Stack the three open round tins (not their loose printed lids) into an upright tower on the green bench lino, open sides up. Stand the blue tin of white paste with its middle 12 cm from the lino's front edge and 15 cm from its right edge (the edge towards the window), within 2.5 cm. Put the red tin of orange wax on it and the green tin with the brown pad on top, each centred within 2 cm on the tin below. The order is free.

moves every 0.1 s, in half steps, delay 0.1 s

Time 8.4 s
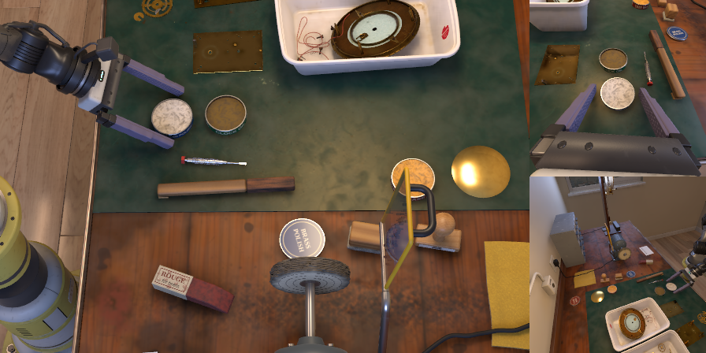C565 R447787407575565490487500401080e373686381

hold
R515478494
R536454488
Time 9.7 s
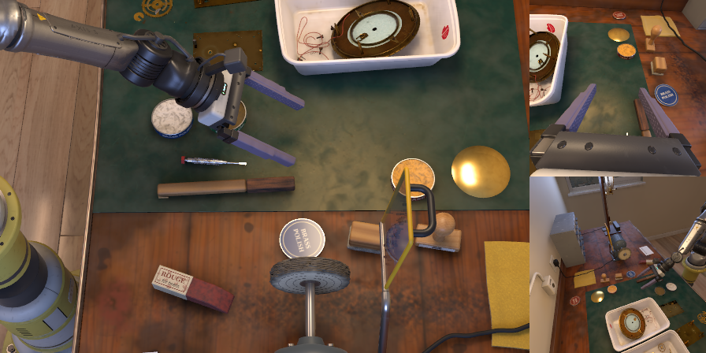C565 R498773391577562487483500401080e399687382

R603508468499502496500
R598510471499502496500
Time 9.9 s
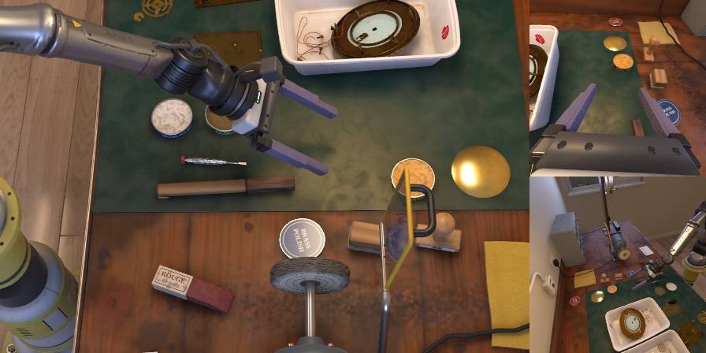C565 R509774387578561486482500402080e408690381

R588516477
R576520481
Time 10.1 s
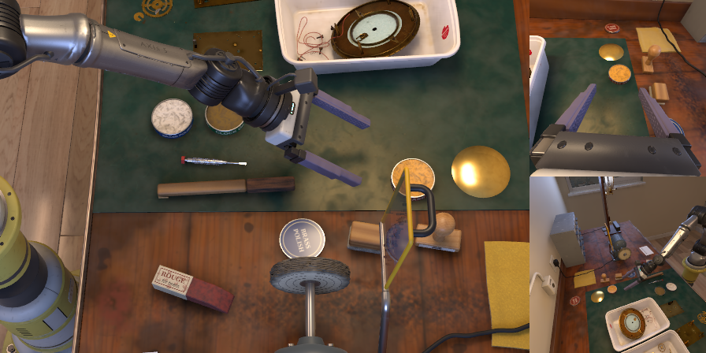C565 R520775383578560485481500402080e416694381

R558524487
R540526493
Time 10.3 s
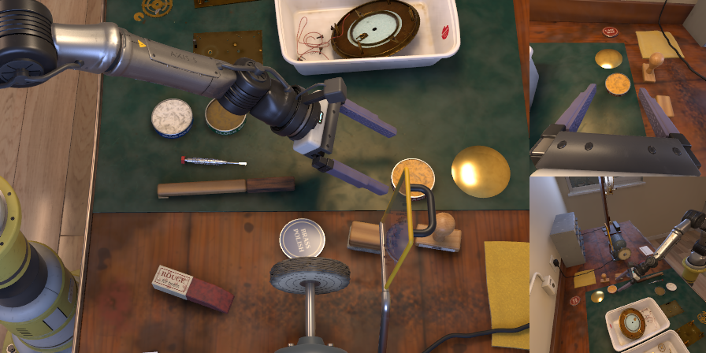C565 R528778381578560485481500402080e422697381

R520516497
hold
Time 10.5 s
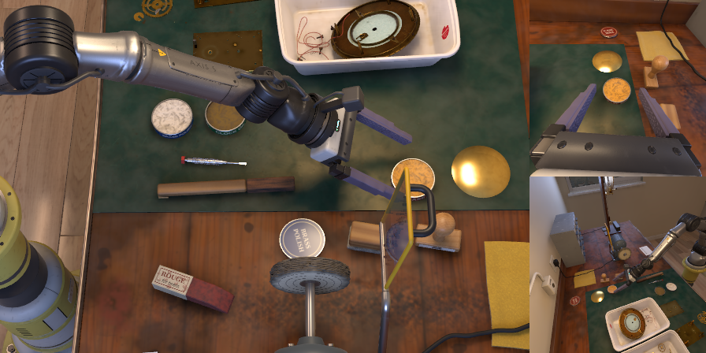C565 R531780381578560485481500402080e423699381

hold
hold
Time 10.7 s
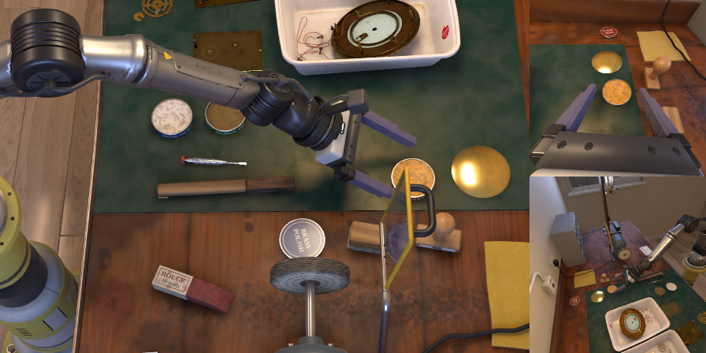C565 R531781380578560485481500402080e424700380

R509514498
R516526498
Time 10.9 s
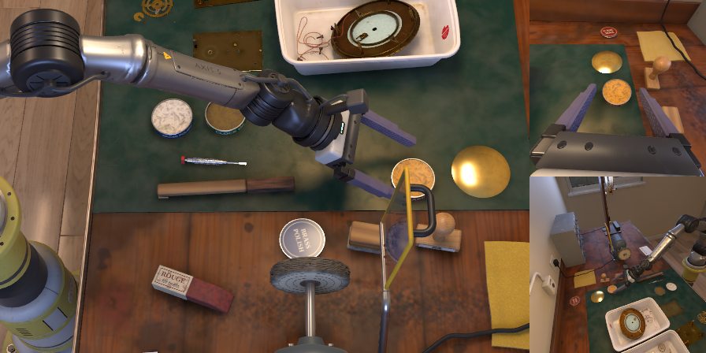C565 R532781380579560485481500402080e424700380

R516528498
R513518498500500500460
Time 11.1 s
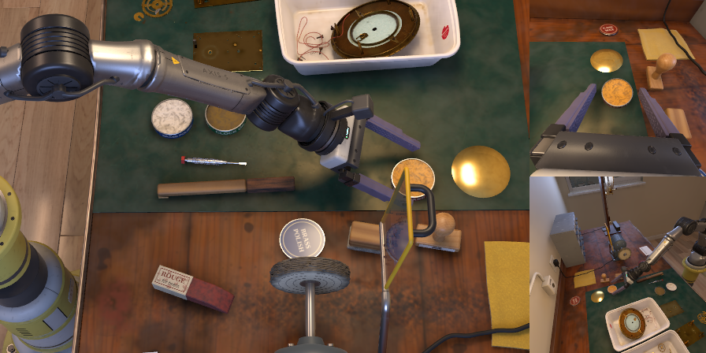C565 R534785380578560485481500402080e427704381

R506512498500500500460
R502504499500500500460
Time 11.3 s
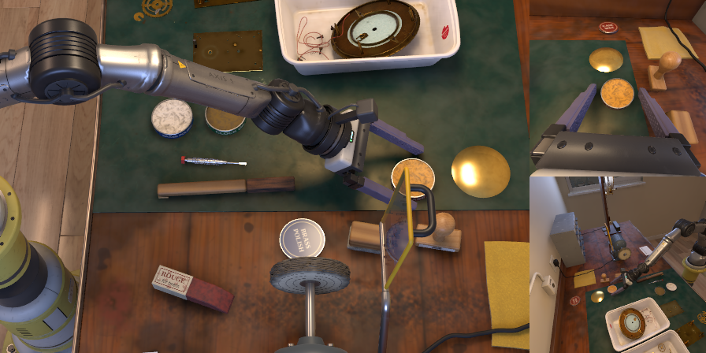C565 R535786380578560485481500402065e428705380

R500502500500500500460
R500502500500500500490
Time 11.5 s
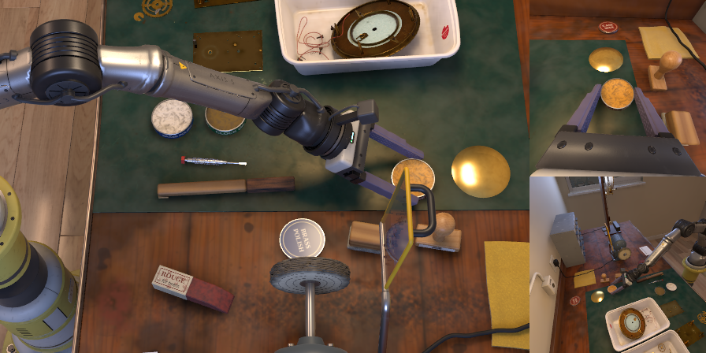C565 R535786380578560485481500402061e428705380

R500502500500500500490
R500502500500500500490
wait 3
R490480503
